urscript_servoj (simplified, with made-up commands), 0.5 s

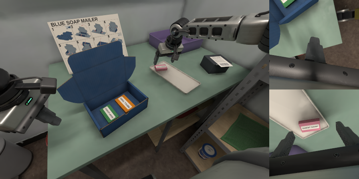R joints 102 52 -115 74 -89 59 -149, 588 -378 103, 34 -5 -94, 12 99 -1, 97. L joints 125 46 -120 129 -74 63 -41, 341 129 163, 6 -17 -98, -90 42 -13, 0. Torso joints 396. Base. Head -20 46. Camera 116 -28 451, 66 -24 -72, -34 -94 0
right: servoj([1.7739, 0.9025, -2.0107, 1.2987, -1.5603, 1.0341, -2.6089])
right: rq_move(31)
left: servoj([2.1810, 0.8086, -2.0968, 2.2583, -1.2970, 1.0970, -0.7187])
left: rq_move(255)
set_torso([0.396])
set_base([0.000, 0.000, 0.0000])
set_head([-0.3492, 0.7980])

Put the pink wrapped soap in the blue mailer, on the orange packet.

right: servoj([1.7193, 0.8597, -2.0120, 1.1540, -1.5540, 0.9426, -2.6094])
left: servoj([2.1814, 0.8085, -2.0963, 2.2578, -1.2953, 1.0978, -0.7197])
left: rq_move(254)
set_base([0.000, 0.000, -0.0001])
set_head([-0.3476, 0.7974])
